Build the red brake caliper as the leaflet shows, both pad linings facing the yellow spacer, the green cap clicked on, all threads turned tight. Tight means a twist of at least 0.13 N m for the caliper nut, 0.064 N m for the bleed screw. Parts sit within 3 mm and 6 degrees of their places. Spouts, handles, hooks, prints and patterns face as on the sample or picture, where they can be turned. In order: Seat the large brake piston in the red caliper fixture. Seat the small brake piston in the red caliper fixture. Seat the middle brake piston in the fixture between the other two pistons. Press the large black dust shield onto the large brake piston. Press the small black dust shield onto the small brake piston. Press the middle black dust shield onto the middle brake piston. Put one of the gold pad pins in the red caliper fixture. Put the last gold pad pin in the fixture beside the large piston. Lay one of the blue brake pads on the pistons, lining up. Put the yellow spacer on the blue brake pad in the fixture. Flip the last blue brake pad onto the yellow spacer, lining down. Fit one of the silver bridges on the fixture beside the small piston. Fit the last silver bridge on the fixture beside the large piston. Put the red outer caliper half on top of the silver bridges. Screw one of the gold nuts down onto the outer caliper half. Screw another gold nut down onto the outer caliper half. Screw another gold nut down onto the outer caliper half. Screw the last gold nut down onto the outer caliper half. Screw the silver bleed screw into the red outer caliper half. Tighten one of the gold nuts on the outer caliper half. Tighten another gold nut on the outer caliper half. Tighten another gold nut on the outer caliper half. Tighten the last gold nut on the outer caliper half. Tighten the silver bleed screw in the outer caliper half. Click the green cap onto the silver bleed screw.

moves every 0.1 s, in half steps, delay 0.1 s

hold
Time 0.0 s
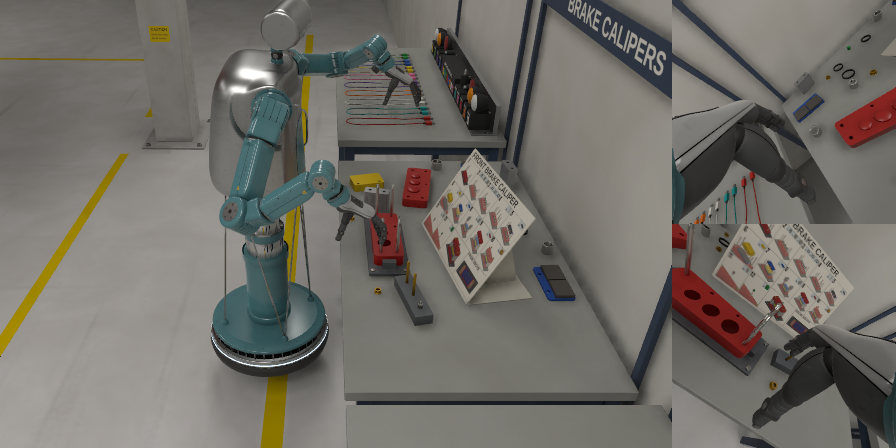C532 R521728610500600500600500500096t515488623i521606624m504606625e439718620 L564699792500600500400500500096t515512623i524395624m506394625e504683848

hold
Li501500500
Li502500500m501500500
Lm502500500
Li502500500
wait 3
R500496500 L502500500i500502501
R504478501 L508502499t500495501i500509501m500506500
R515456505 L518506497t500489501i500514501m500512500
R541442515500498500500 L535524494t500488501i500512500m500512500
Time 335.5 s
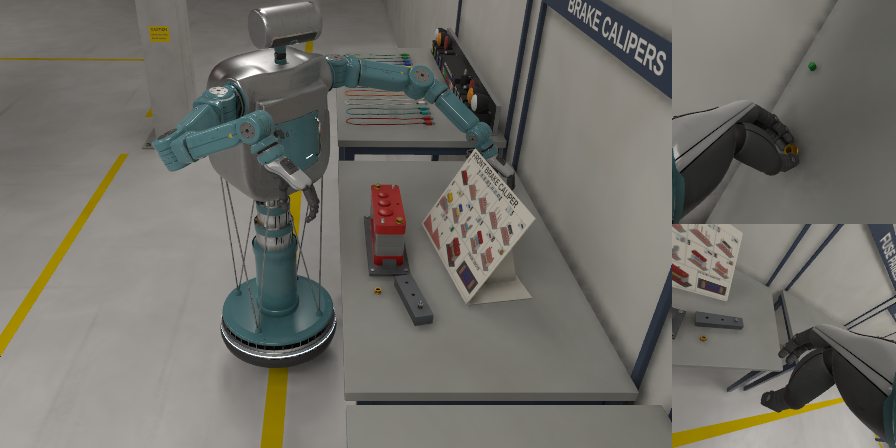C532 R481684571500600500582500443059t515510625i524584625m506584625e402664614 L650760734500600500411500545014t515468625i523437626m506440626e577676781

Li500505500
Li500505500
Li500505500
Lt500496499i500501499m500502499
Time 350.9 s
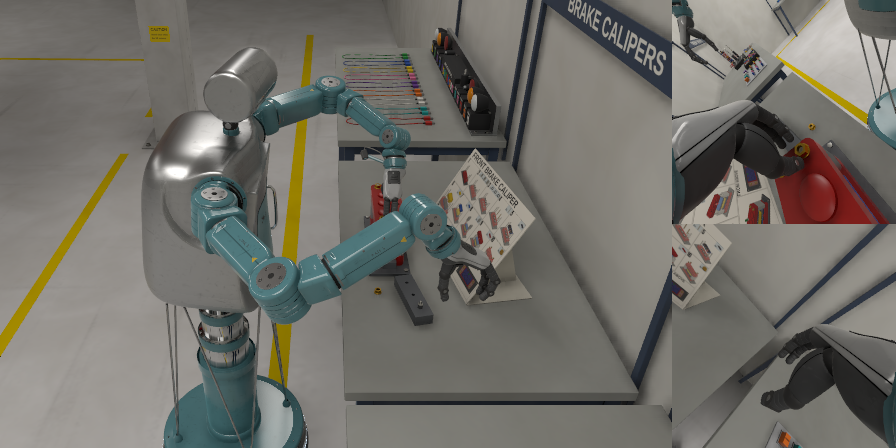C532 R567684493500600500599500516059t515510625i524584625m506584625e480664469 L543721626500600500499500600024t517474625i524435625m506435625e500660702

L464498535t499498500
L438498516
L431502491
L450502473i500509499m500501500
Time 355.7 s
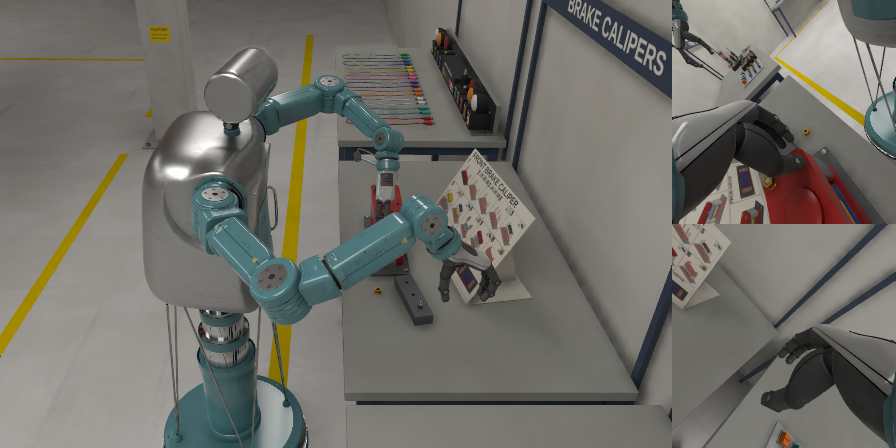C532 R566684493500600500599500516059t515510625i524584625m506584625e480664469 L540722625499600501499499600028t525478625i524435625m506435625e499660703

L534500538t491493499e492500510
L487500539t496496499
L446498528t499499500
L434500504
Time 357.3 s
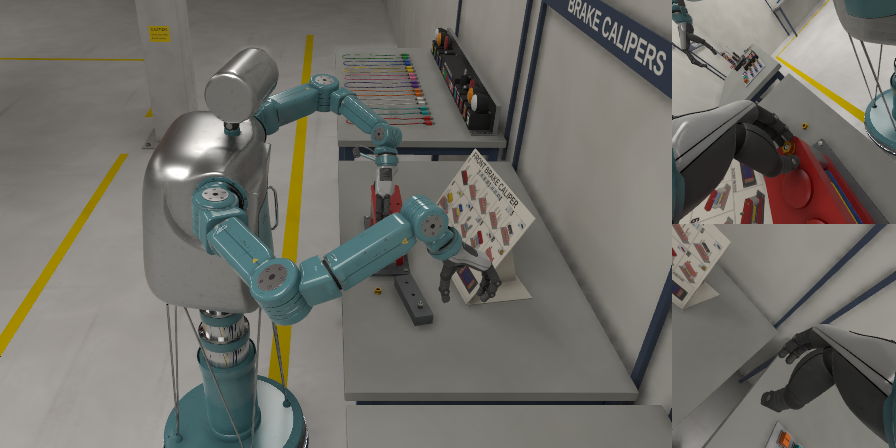C532 R567684493500600500599500516059t515510625i524584625m506584625e480664469 L533722629500600500499500600023t515471624i524434626m506432626e494660709

L515500459i500501499e533494467
L550500472e537498460
L569500497i500499500e529506468
L559500523e508508490
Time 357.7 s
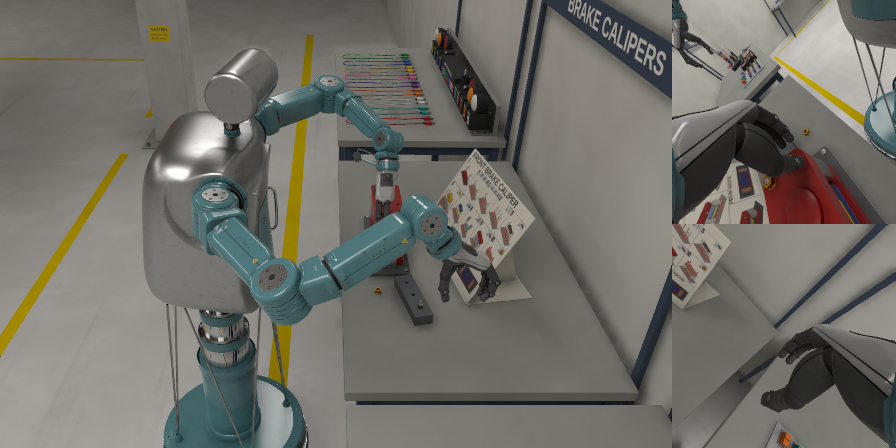C532 R566684493500600500599500516059t515510625i524584625m506584625e480664469 L540722625499600501499499600028t525478625i524435625m506435625e499660703

L534500538t491493499
L485502539t497496499
L446498528t499499500
L433500502
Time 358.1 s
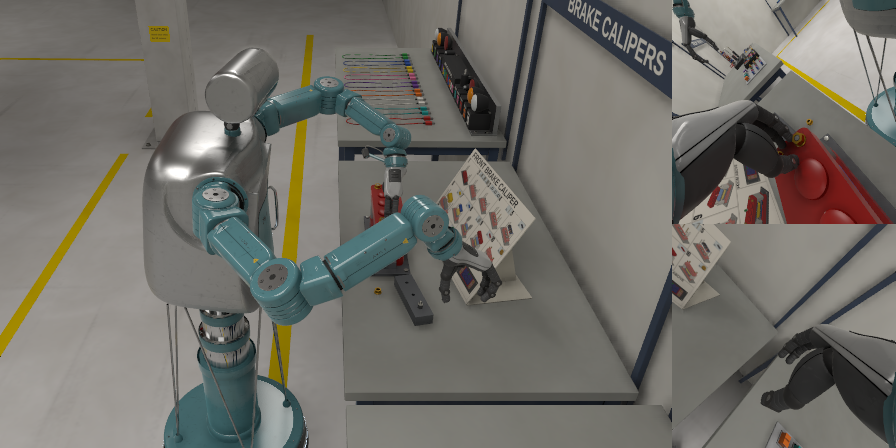C532 R567684493500600500599500516059t515510625i524584625m506584625e480664469 L540721631501600500499500600023t514469624i524428626m506435625e496661707

L437504481t501503501i500507499
L469504477501478504500i500505499e496486503
L518500488500440500500i500501500e494462501
L540498497500420500500e496458499
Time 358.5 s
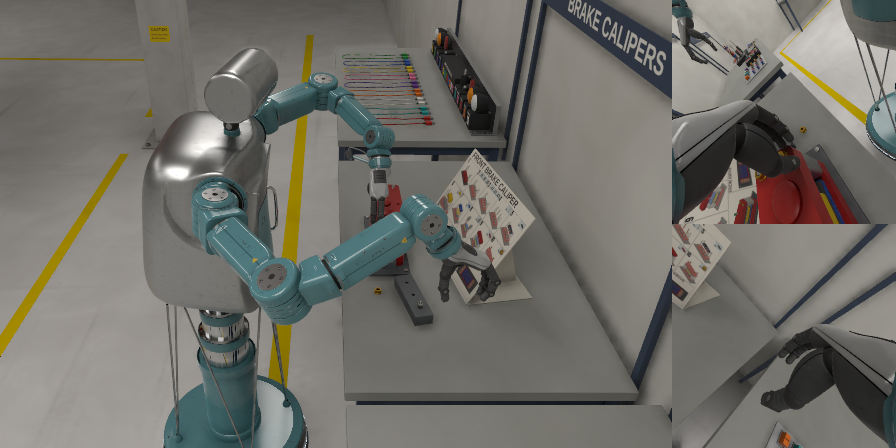C532 R567684493500600500599500516059t515510625i524584625m506584625e480664469 L535722628500600501479499598022t515472625i524435625m506435625e493657709

L528498499500422500500
L508502499500428502500e496498503
L500498498500430500500e497530507
L498500500500418498500e506558501
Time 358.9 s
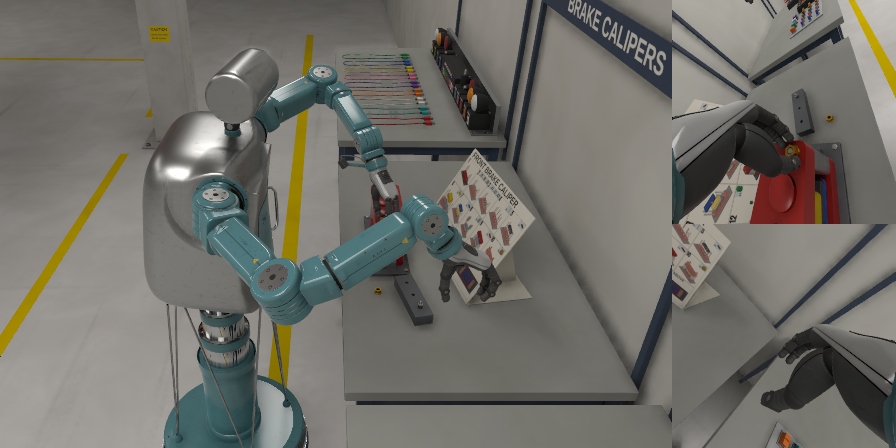C532 R567684493500600500599500516059t515510625i524584625m506584625e480664469 L538722627499600501432499574022t515472625i524435625m506435625e493656709

L502500502500402498500e523564483
L508496499497420496500
L504496497497460496500
hold
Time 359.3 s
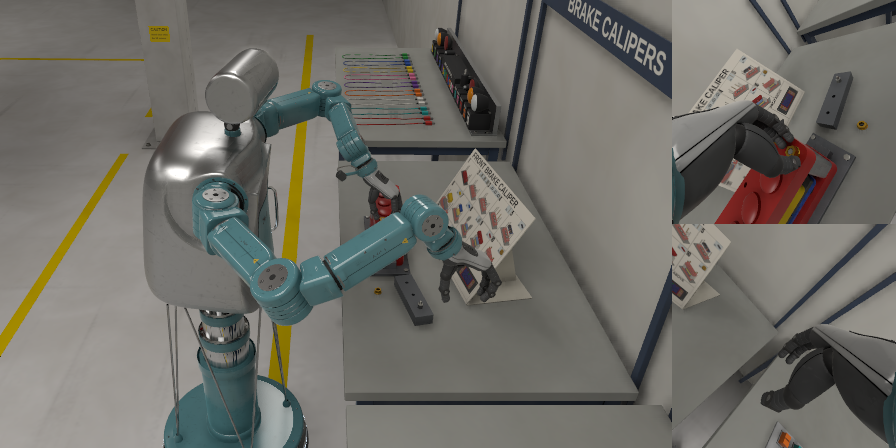C532 R567684493500600500599500516059t515510625i524584625m506584625e480665469 L538722627500600500405500531023t515472625i524435625m506435625e496665706

hold
hold
hold
L500500500500498500500t500499500i500501500
L500502502500492502500t500494500i500505500m500505500
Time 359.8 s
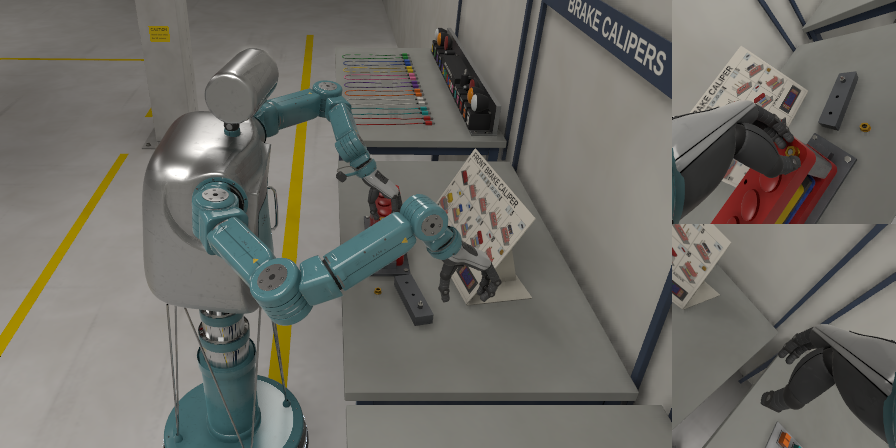C532 R567684493500600500599500516059t515510625i524584625m506584625e480665469 L538722627501600500405501530022t515472625i524435625m506435625e497665706

L498504502500488502500
L498504500500490500500t500494500i500506500m500505500
Lt500495498i500502499m500501499
Lt501486496i499505498m500504498
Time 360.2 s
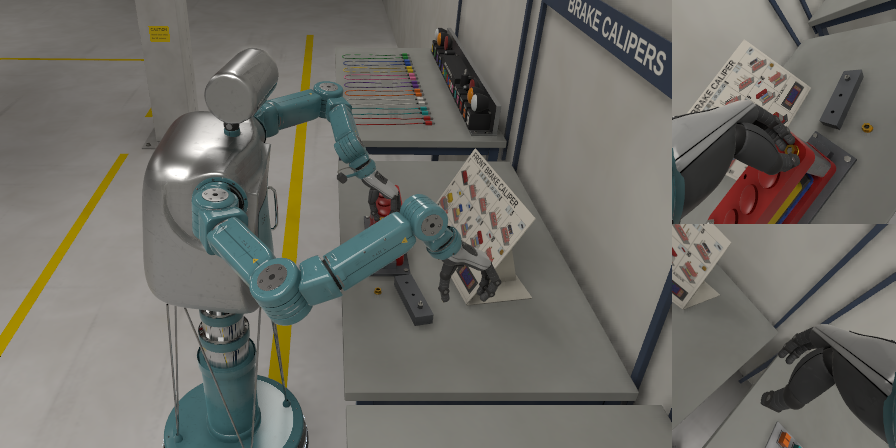C532 R567684493500600500599500516059t515510625i524584625m506584625e480665469 L538722628500600500403500524014t515468625i524440626m506440625e498665705

L502500500500504500500t502482493i498506497m499506496
L502500500500526500500t502478492i498508497m499508496
L502500502500552502500t502474489i498510496m499511495
L502500502500574502500t502472487i498512495m500513494
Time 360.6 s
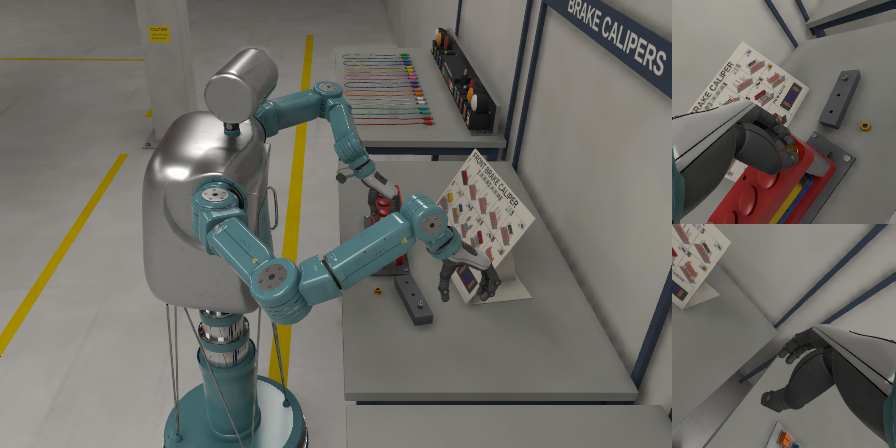C532 R567684493500600500599500516059t515510625i524584625m506584625e480665469 L538722627500600500407500536010t516466624i523442624m506440624e495665708

L502500502500584500500
L502500502498580498500t500472487i498513495m500515493
L502498500498568498500
L502498498498542500500t496474488m500513494
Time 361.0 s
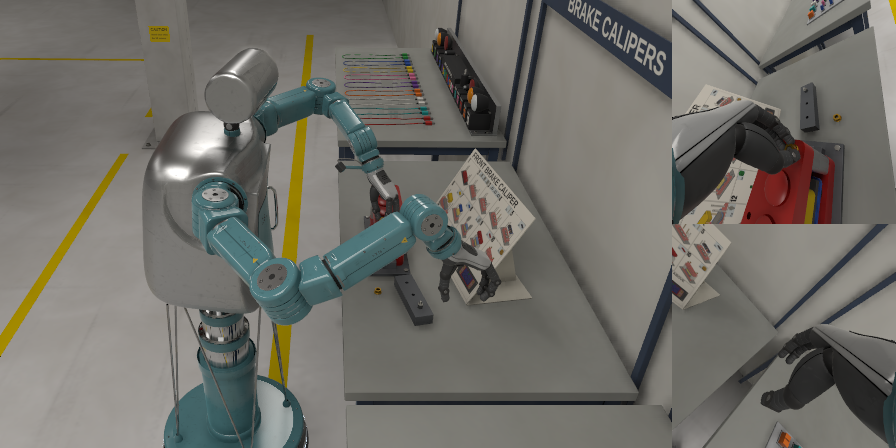C532 R567684493500600500599500516059t515510625i524584625m506584625e480665469 L538722628500600500439500579009t521464623i523441625m506441624e491664711

L502498498t494475489
Lt492476490i498513495m500510495
Lt491477491i498512496m500509496
Lt490478491i498511496
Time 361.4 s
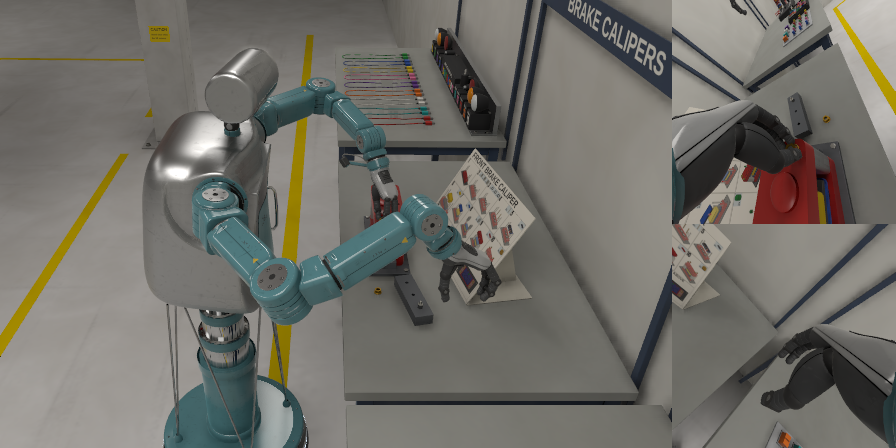C532 R567684493500600500599500516059t515510625i524584625m506584625e480665469 L538722628500600500449500586009t522465623i524441625m506441624e491664711

L500498498t494489496i499506498m500504498
L500498498t501500500i500500499m500500499
L500498498t501501500i500499500m500499500
Lt501501500i500498500m500498500
L500488500t500501499i500498500m500497500e502488498
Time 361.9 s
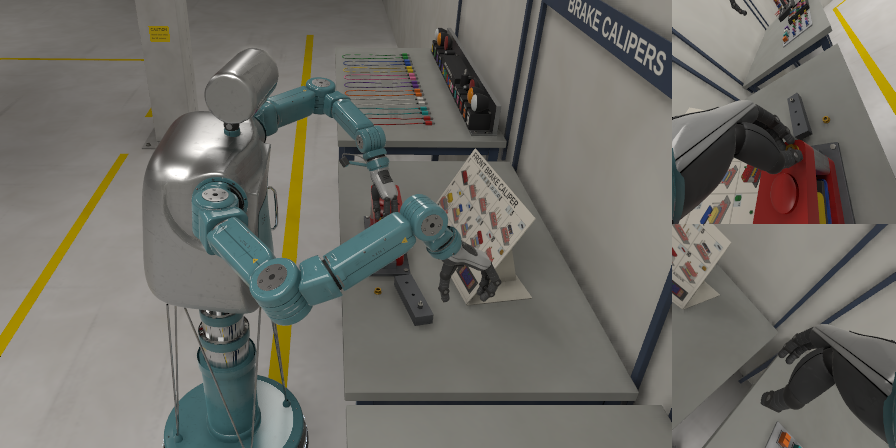C532 R567684493500600500599500516059t515510625i524584625m506584625e480665469 L538722628499600500450500586012t523467624i524439625m506441624e491664711

L500472498t500502499i500497500m500496500
L499464484502494500500t497509500i500491500m500491500
L496470466502484500500t495510501m500491501
L494488446500470500500t494508501i500493501
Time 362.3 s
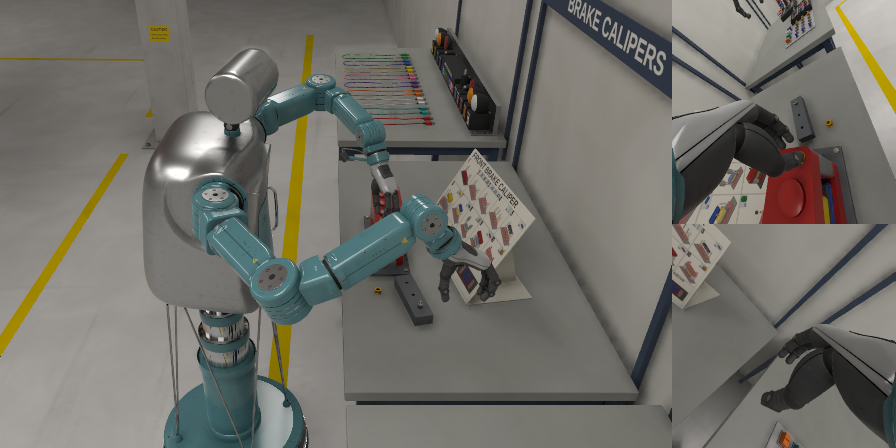C532 R567684493500600500599500516059t515510625i524584625m506584625e480665469 L538716624500600501445499584026t520474624i524432625m506433624e493660709

L492510434500454500500m501496501
L491534428500442500500t497502500
L491554428500434500500
L494566434500430500500
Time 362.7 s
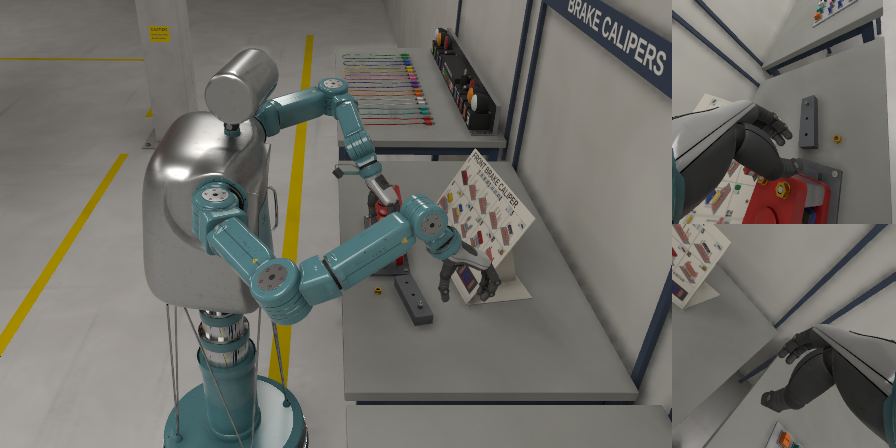C532 R567684493500600500599500516059t515510625i524584625m506584625e480665469 L536722610499600501418498557034t516478624i524429626m507429625e505663696

L494570438498428498500t499500500
L494572444498434498500e543556392
L493570450500442498500
L495564462500458498500
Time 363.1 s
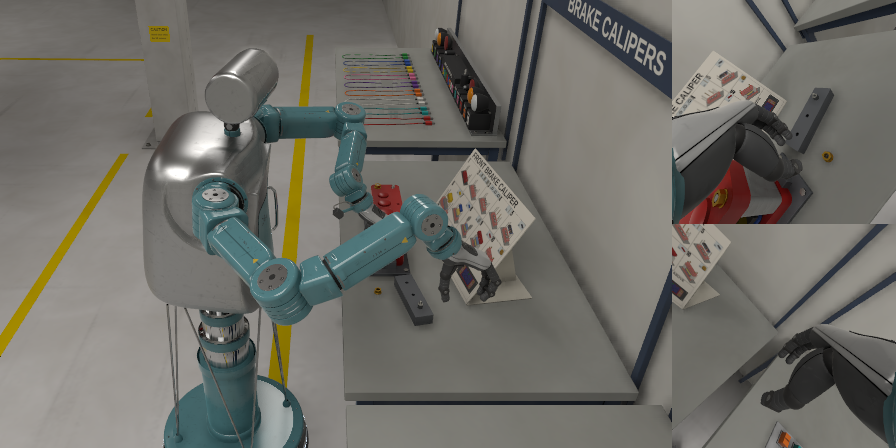C532 R567684493500600500599500516059t515510625i524584625m506584625e480664469 L535737598499600500401499513034t515478624i524429626m507429625e514675674

L496558476500478500500
L498540490
L500518498
L500504500
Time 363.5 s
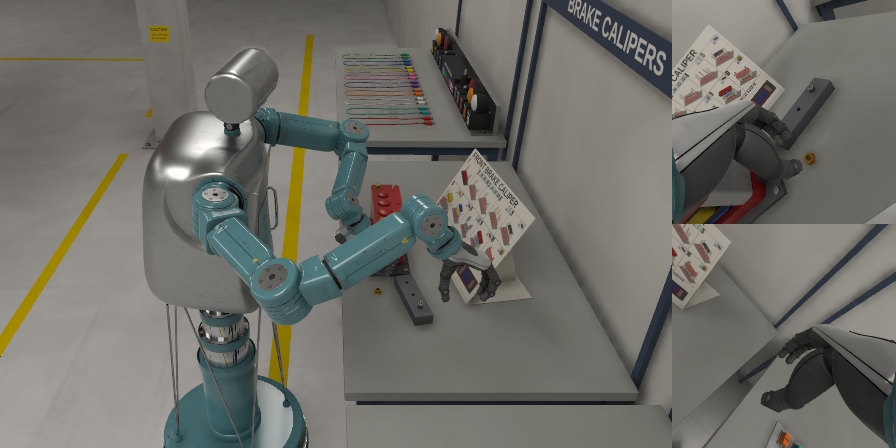C532 R567684493500600500599500516059t515510625i524584625m506584625e480665469 L534745595499600500400499503034t515478624i524429626m507429625e515681667

hold
L500500500
L500502500
L500518500
L502536500
L502548500e495522493
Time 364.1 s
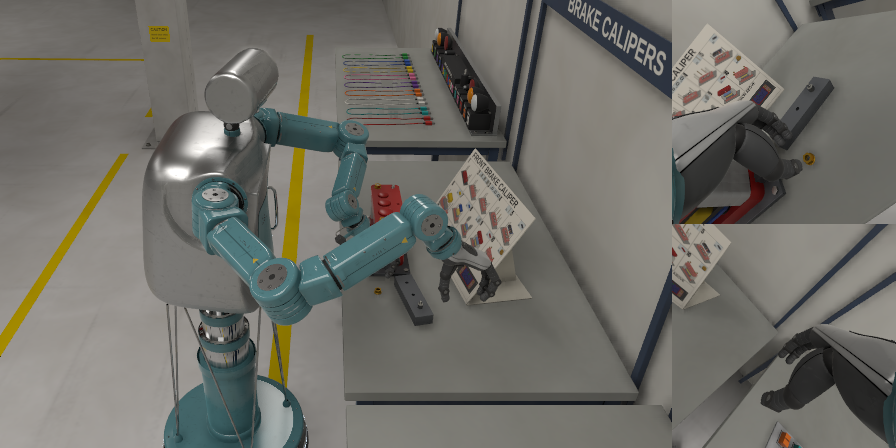C532 R567684493500600500599500516059t515510625i524584625m506584625e480665469 L534747595499600500400499504034t515478624i524429626m507429625e514682667

L500552500500502498500e495522493
L500546498
L500538500
L500522500
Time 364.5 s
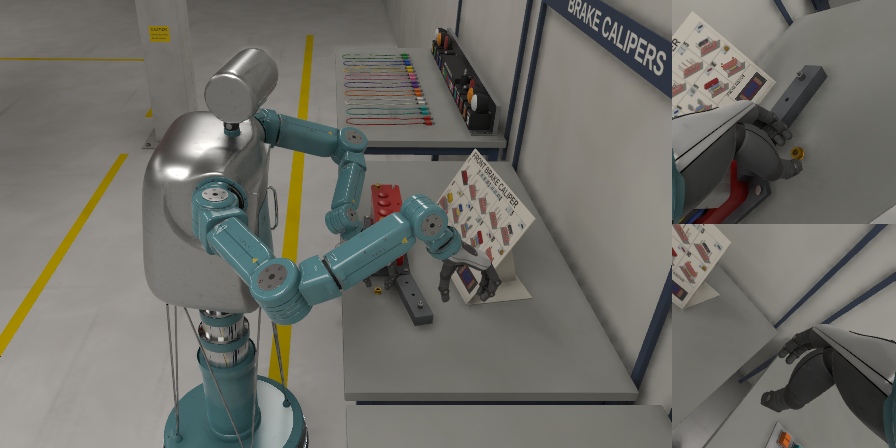C532 R567684493500600500599500516059t515510625i524584625m506584625e480664469 L534758595500600500400500505034t515478624i524429626m507429625e513688666

hold
hold
hold
Lt500495500i500506500m500505500
L502502502
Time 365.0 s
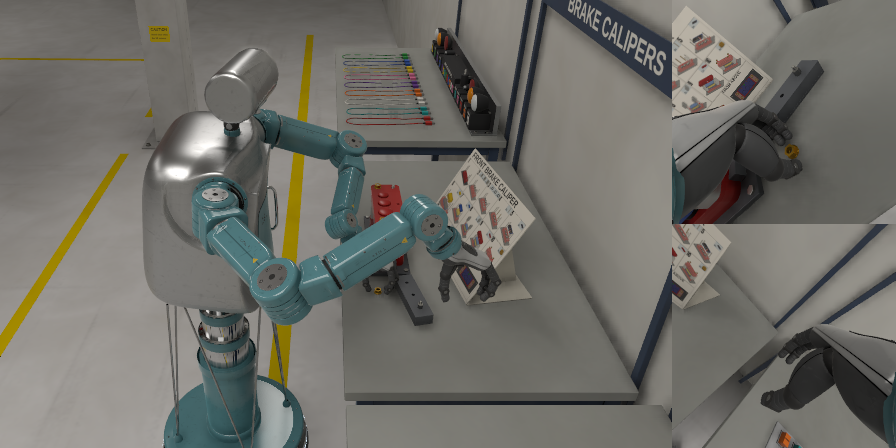C532 R567684493500600500599500516059t515510625i524584625m506584625e480664469 L534760595500600500400500505032t515477624i524430626m507429625e513689666

Li500506500m500505500
L500502500t500496500i500506500m500505500
Lt500496500i500506500m500505500
Li500506500m500505500
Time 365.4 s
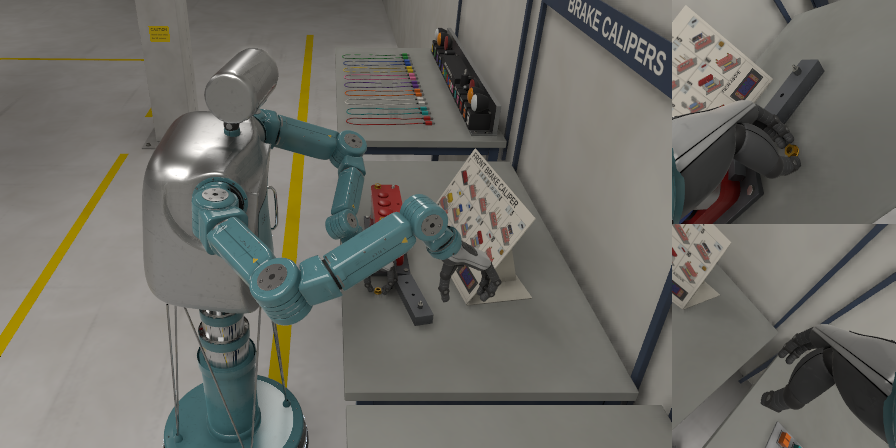C532 R567684493500600500599500516059t515510625i524584625m506584625e480664469 L534760595500600500400500505019t515471624i524438626m507436625e513689666

Lt500496500i500507500m500505500
Lt500496500i500507500m500505500
Lt500501500i500503499m500505500
Lt500499500i500503499m500501500
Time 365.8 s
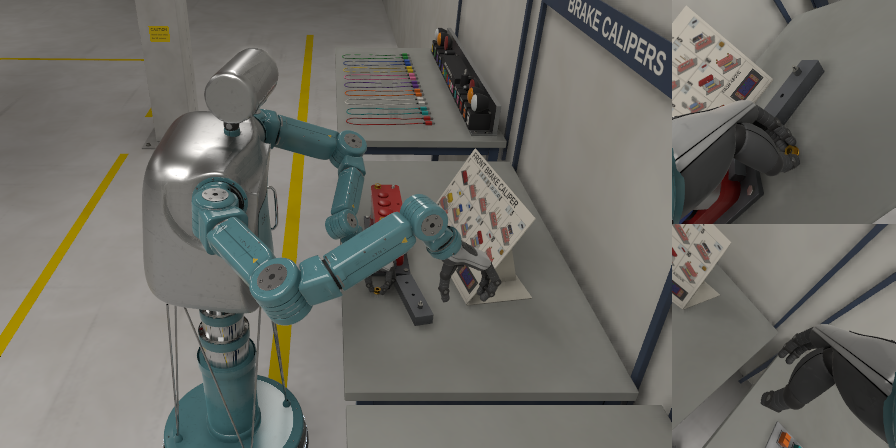C532 R567684493500600500599500516059t515510625i524584625m506584625e480664469 L534760595500600500400500505013t515470625i524443626m507441626e513689666

Lt500493498i499504498m500502498
L500500500t501487496i499506498m499503497
Lt501484495i498507497m499505497
Lt501486496i498507498m499506498
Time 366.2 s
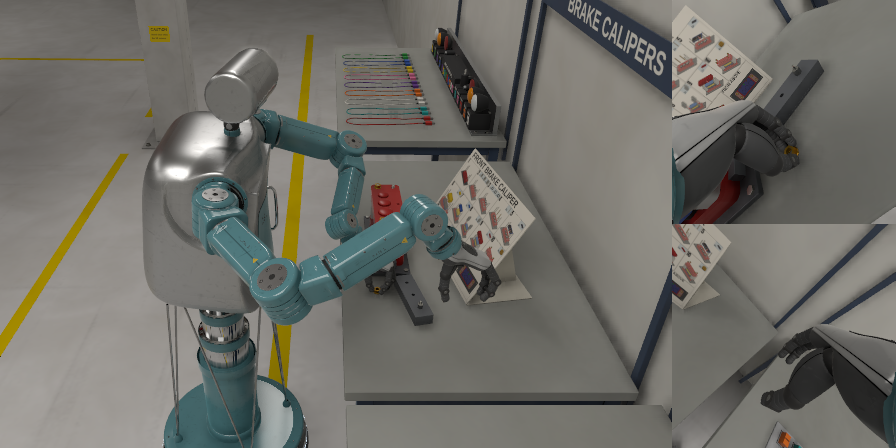C532 R567684493500600500599500516059t515510625i524584625m506584625e480664469 L534760595500600500400500505010t515468624i524445625m506441625e513689666

Lt501488497
L500492500
L500478502m500507497
L501460506
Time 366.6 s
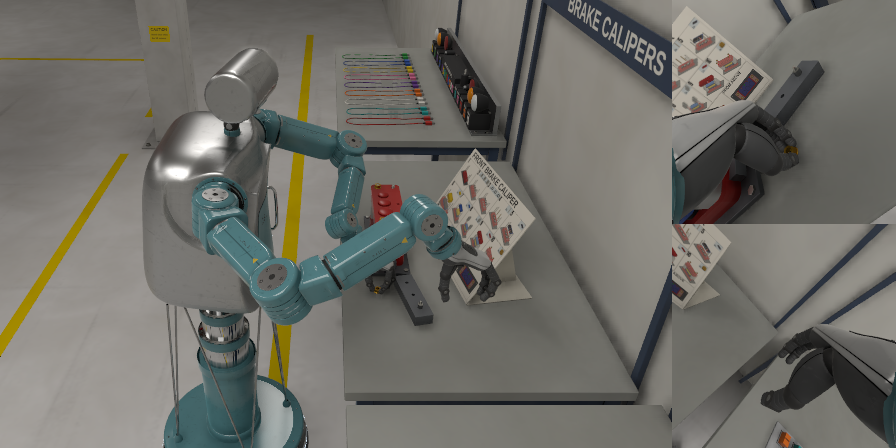C532 R567684493500600500599500516059t515510625i524584625m506584625e480664469 L534759595500600500400500505009t515467624i524445626m506441625e513689666

L503440514e508458521
L505422526500502500500
L507410537500504500500
L508406545500506502500
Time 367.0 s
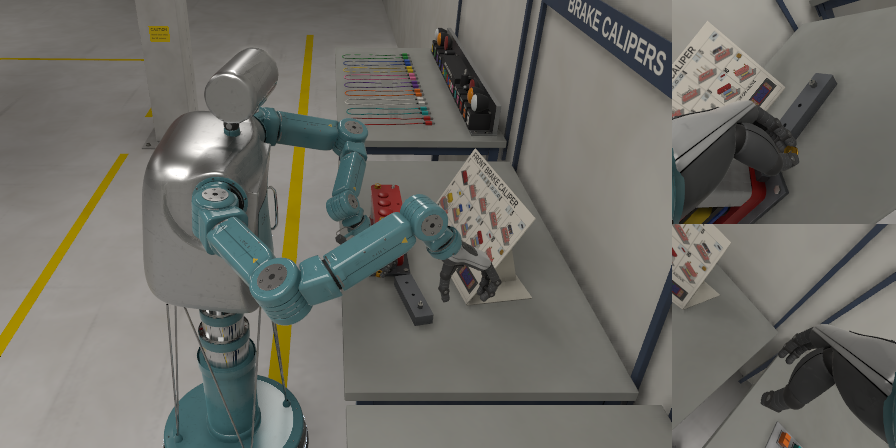C532 R567684493500600500599500516059t515510625i524584625m506584625e480664469 L535743600500600500400500506009t515468624i524445626m506441625e514678673

L509404547500508502500e489434561
L509404549500510500500e482432565
L510408555500510500500e473438564
L512418565502508500500
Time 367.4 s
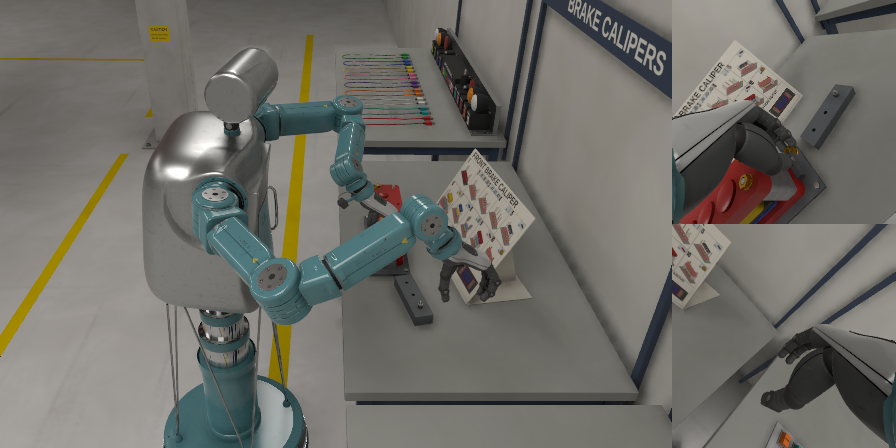C532 R567684493500600500599500516059t515510625i524584625m506584625e480664469 L537723611500600500401500513009t515468624i524445626m506441625e510665687

L515432579502508502500
L517448590500508502500
L518468598500508500500
L520484604500508500500e422496582
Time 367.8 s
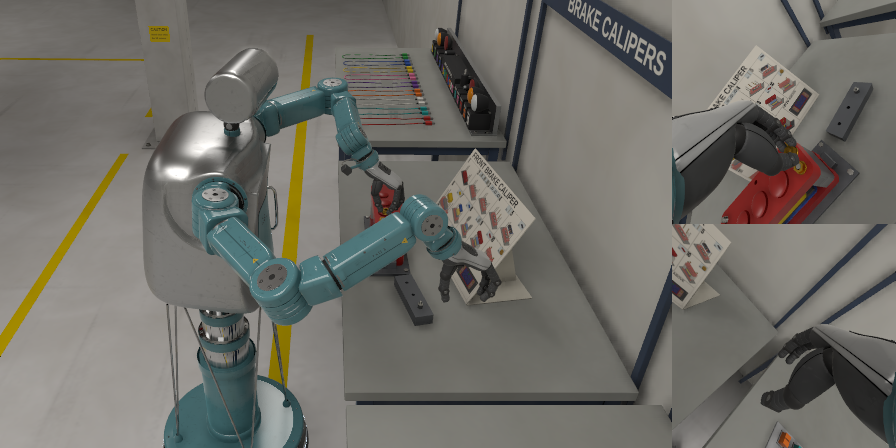C532 R567684493500600500599500516059t515510625i524584625m506584625e480664469 L541711629500600500402500518009t515468624i524445626m506441625e498660705

L520494606500508500500e418498572
L520498606500508500500
L518502607500508500500
L520502608502508500500
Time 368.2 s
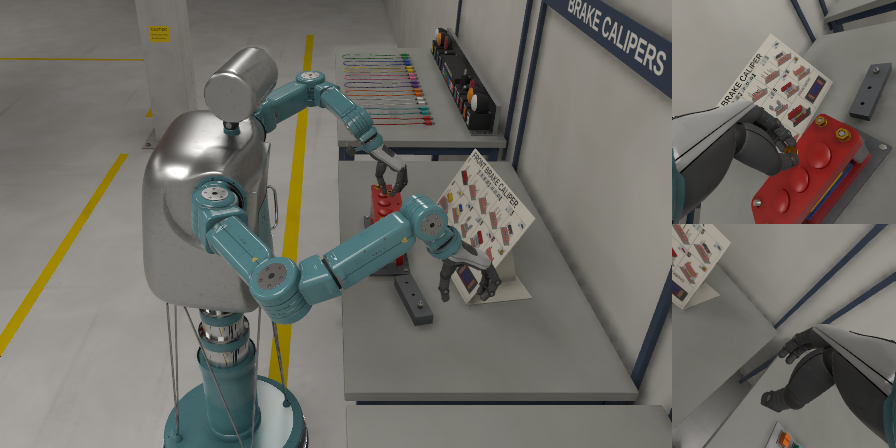C532 R567684493500600500599500516059t515510625i524584625m506584625e480664469 L544710648500600500403500524009t515468624i524445626m506441625e484660716

L520500608502508500500
L519502602500508500500
L518508594500506500500
L514516573
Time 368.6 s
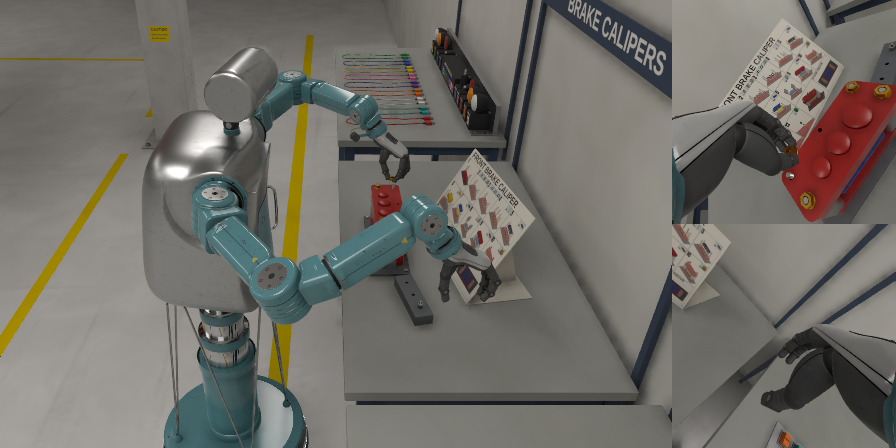C532 R567684493500600500599500516059t515510625i524584625m506584625e480664469 L548711670500600500404500529009t515468624i524445626m506441625e470662724

L508526543
L504526520
L501514508
Lt500488496i499506498
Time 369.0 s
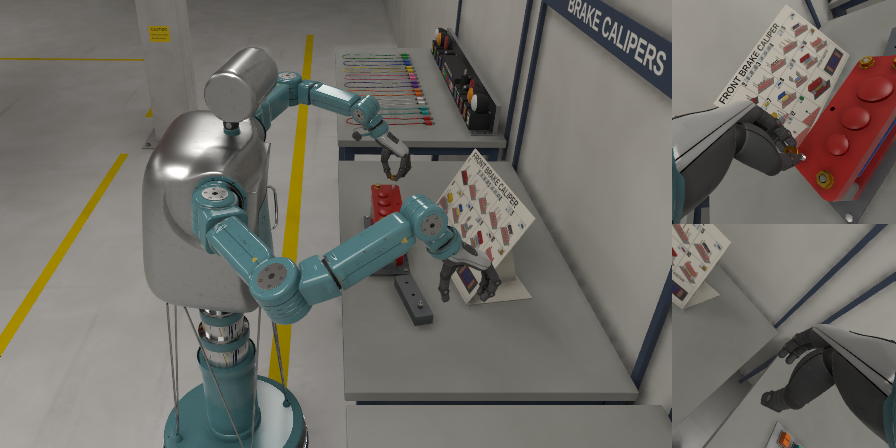C532 R567684493500600500599500516059t515510625i524584625m506584625e480664469 L550715679500600500404500530009t515468624i524445626m506441625e465664725

hold
hold
L499514496
L499524496500502498500
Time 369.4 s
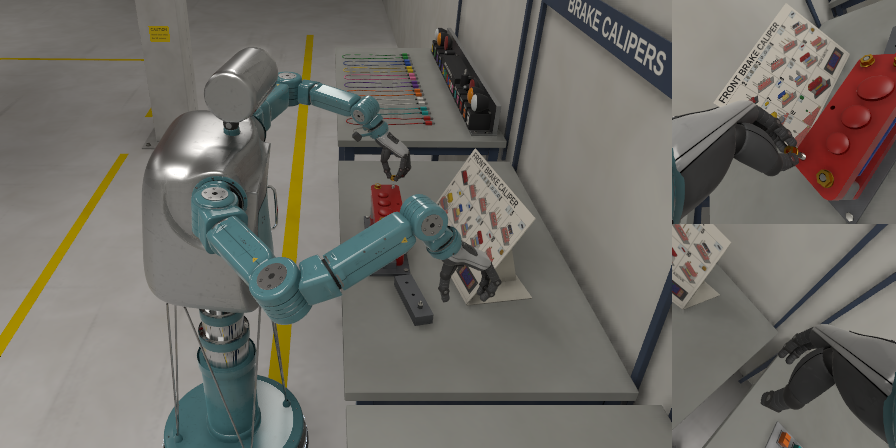C532 R567684493500600500599500516059t515510625i524584625m506584625e480664469 L550716679500600500404500529009t515467624i524445626m506441625e466664725

L499524496
L500516500
L500508502498500500500
L502504502
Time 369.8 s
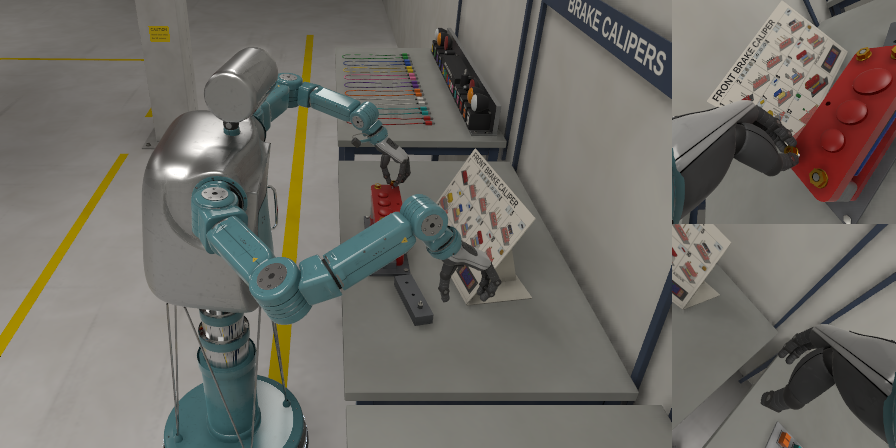C532 R567684493500600500599500516059t515510625i524584625m506584625e480664469 L550720678501600499405501530009t515467624i524445626m506441625e465665725

hold
L504500497
L502500498
L499500496
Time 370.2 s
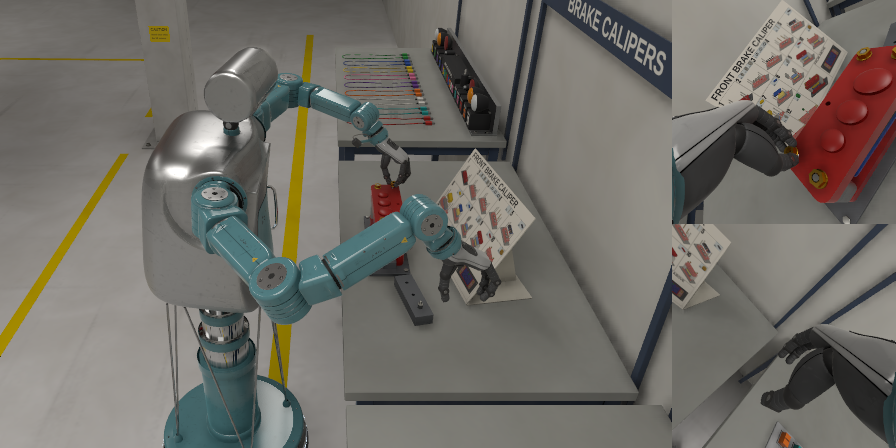C532 R567684493500600500599500516059t515510625i524584625m506584625e480664469 L550720678501600499405501530009t515468624i524446626m506442625e466665725

L497500496
L496500499
L496500503
L499502504
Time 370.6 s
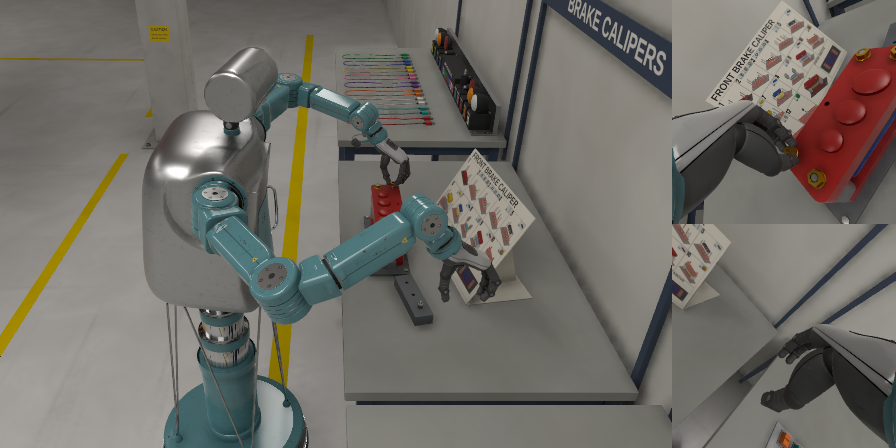C532 R567684493500600500599500516059t515510625i524584625m506584625e480664469 L549720678501600499405501530009t514468624i524446626m506441625e465665725

L501502504
L503502504
L502504500
L502506498
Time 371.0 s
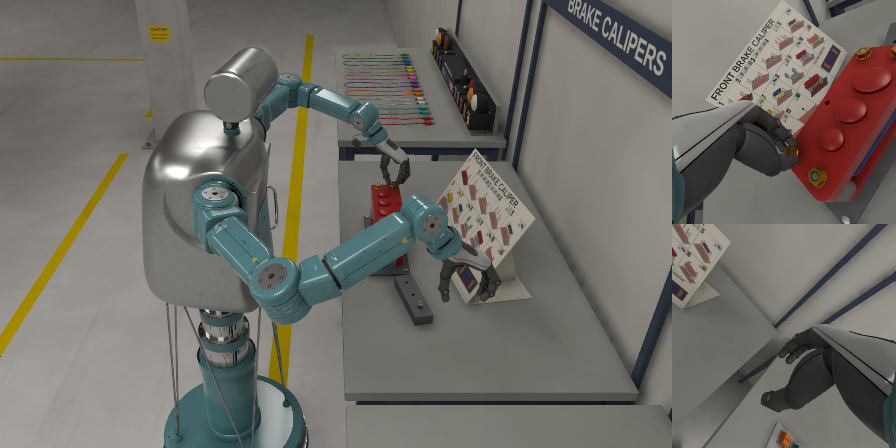C532 R567684493500600500599500516059t515510625i524584625m506584625e480664469 L550721678501600499405501530009t514468624i524446626m506442625e465665725

hold
L500504500
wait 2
L500506500500530500500
L500506500500558502500
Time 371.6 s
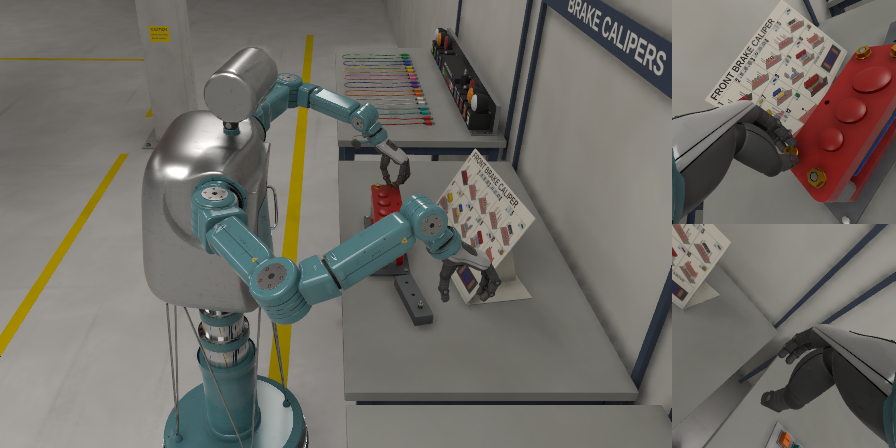C532 R567684493500600500599500516059t515510625i524584625m506584625e480664469 L550721678501600499405501532009t514468624i524446625m506442625e465665725

L500504500500574502500
L500504500500580500500e527498491
L500504502500586500500
L500504502500594500500
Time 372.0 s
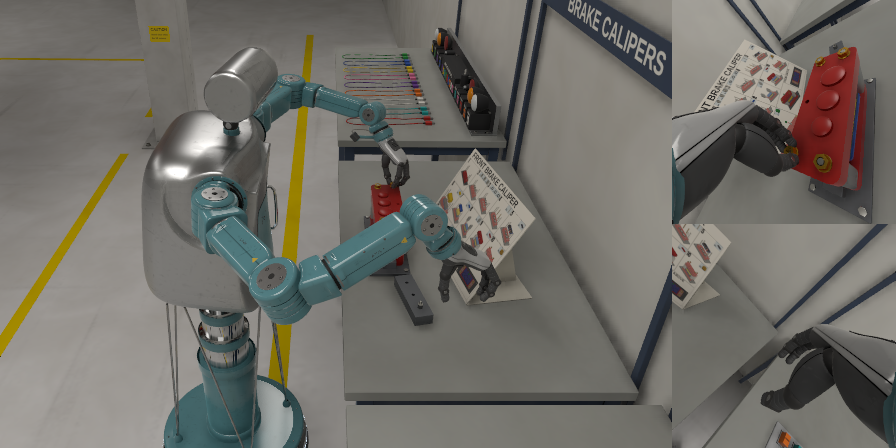C532 R567684493500600500599500516059t515510625i524584625m506584625e480664469 L549721678500600499429501571009t515468624i524446625m506442625e469665724

L500504502500594500500
L500504500498586500500
L500504500498562500500
L502504500500532500500
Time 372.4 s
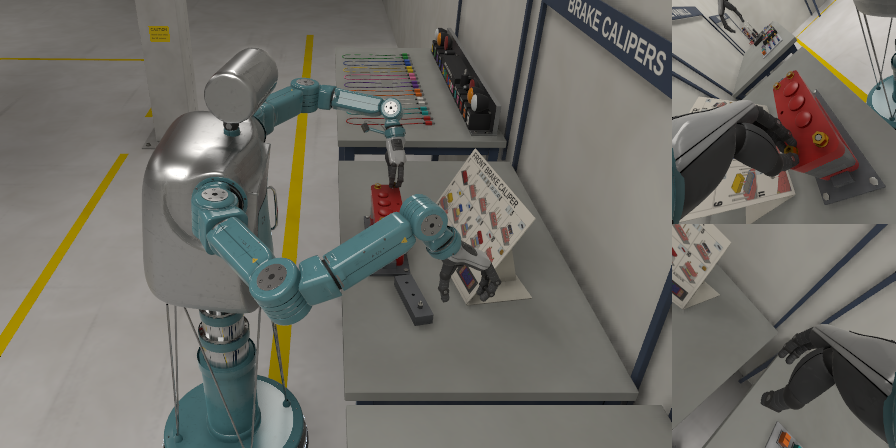C532 R567684493500600500599500516059t515510625i524584625m506584625e480664469 L549721678500600499486501599009t515468624i524446626m506442625e481667718

hold
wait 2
Lt500490497i499504498m500504498
Lt500497499i500501499m500501499
Lt500501500i500499500m500499500
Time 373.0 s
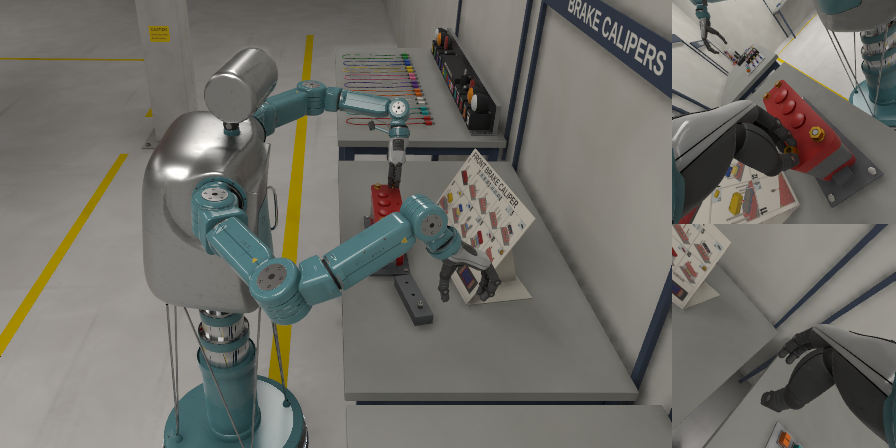C532 R567684493500600500599500516059t515510625i524584625m506584625e480664469 L549721678499600499499501600010t516469624i525445625m506442625e484668716

Lt500501500i500499500m500499500
Lt500502500i500498500m500498500
Lt500502500i500497500m500497500
Lt499505500i500493500m500495500
Lt499505500i500490500
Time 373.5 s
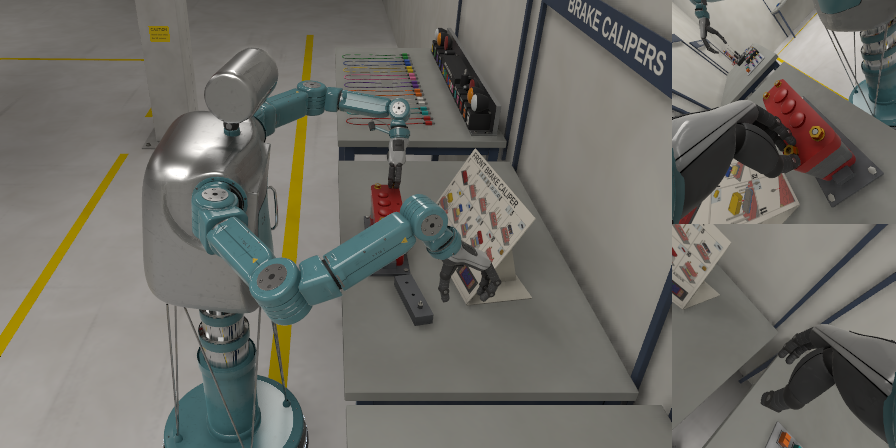C532 R567684493500600500599500516059t515510625i524584625m506584625e480664469 L549722678499600499499501600017t516472624i525441625m506438625e484668716

Lt499503500i499491500m500497500
Lt500499500i499496500
L494500501t500497500
L472498501502500500500i500501500
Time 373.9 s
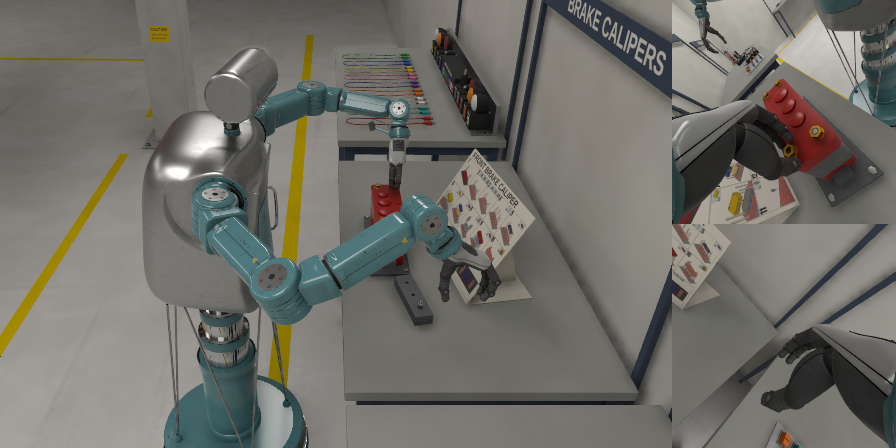C532 R567684493500600500599500516059t515510625i524584625m506584625e480664469 L549722678499600499500501600024t515474624i524434625m506435625e484668716

L455494498i500501500
L481494483502500500500e487490508
L525498471e527492483
L559502481
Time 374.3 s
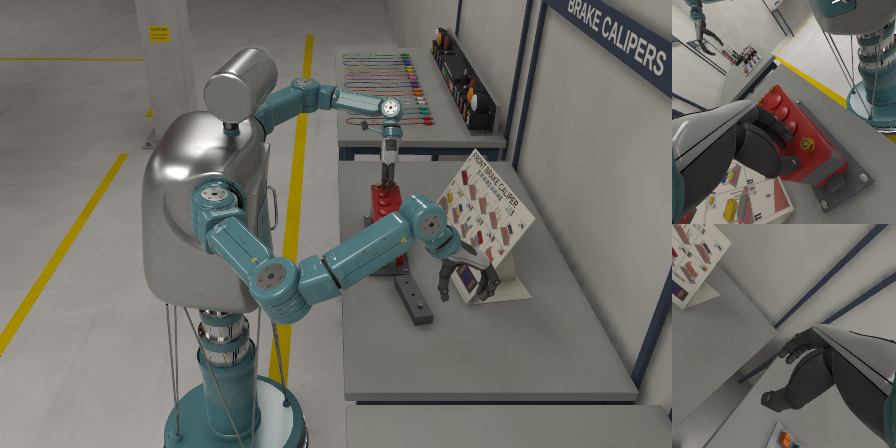C532 R567684493500600500599500516059t515510625i524584625m506584625e480664469 L546721676500600500499500600022t515472624i524435625m506435625e482666718

L566502504
L552500527t491497500m500499501
L520502539t491493499
L472500538t498497500
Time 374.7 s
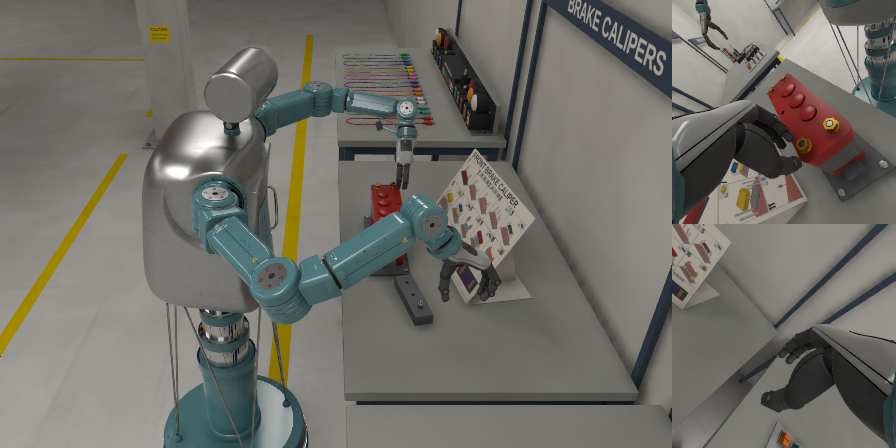C532 R567684493500600500599500516059t515510625i524584625m506584625e480664469 L555721680499600500500500600023t515472624i524435625m506434625e490667712

L439500524t500499500
L432502496
L447502475t501501500i500507499
L485502462m501506498e496494503
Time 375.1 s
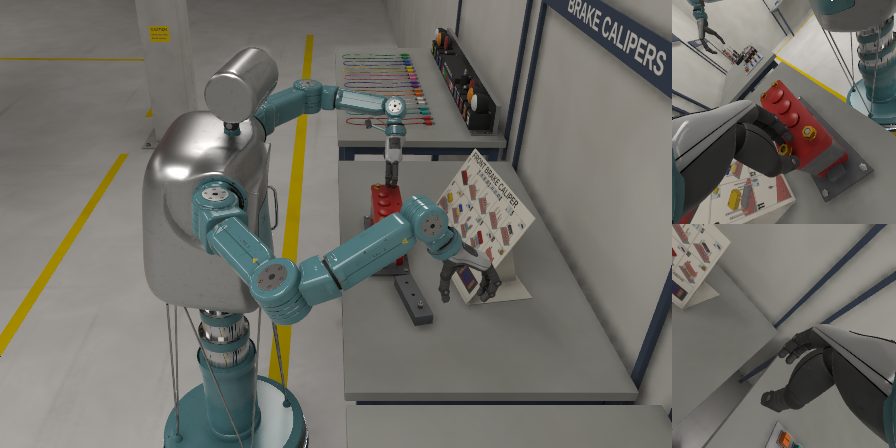C532 R567684493500600500599500516059t515510625i524584625m506584625e480664469 L544721680500600500499500600023t515471624i524434625m506433626e479667719

L527500460i500501500m501502499e529494482
L559500479
L566500504
L552500527t491496499
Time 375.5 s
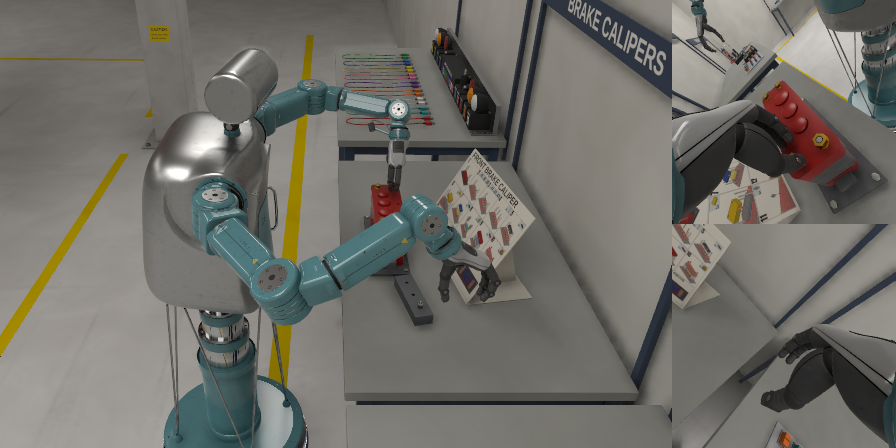C532 R566684493500600500599500516059t515510625i524584625m506584625e480665469 L552721676499600501499499600027t521478625i524435625m507435625e488667714

L517502537t492493499
L471500538t498498500
L439498524
L432502496t501500500
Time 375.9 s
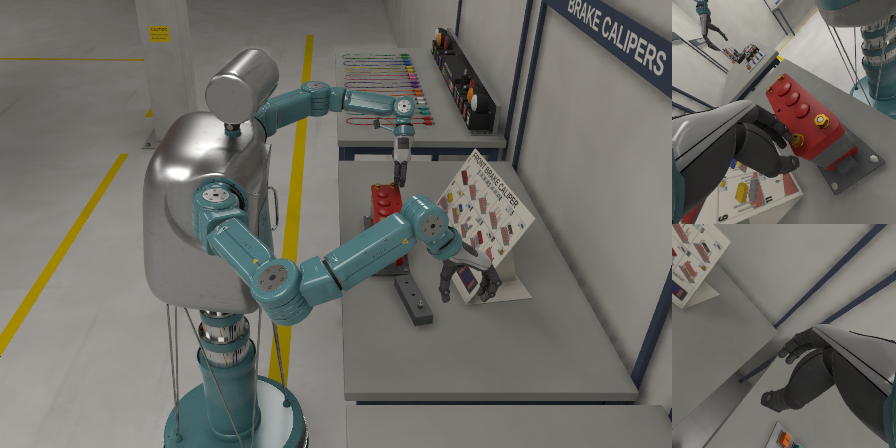C532 R567684493500600500599500516059t515510625i524584625m506584625e480665469 L550721682500600500499500600025t514472625i524429627m507433626e484667716

L445502476t501500500m500501500
L485502464m500506499e498494500
L527502460m500502500e533494480
L559502479
